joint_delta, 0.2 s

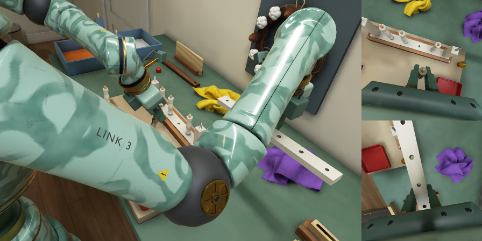R joints 38 25 -12 85 145 156 45, 491 -333 203, 0 2 -100, 98 -20 0, 27. L joints 60 3 -92 89 63 -99 114, 419 -71 132, 43 -6 -90, -14 -99 0, 16. Torso joints 498. Base. Camera 73 -492 561, 55 54 -63, 73 -68 5

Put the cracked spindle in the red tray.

R500500500500500501500490 L490437545414622426576485 B500500500
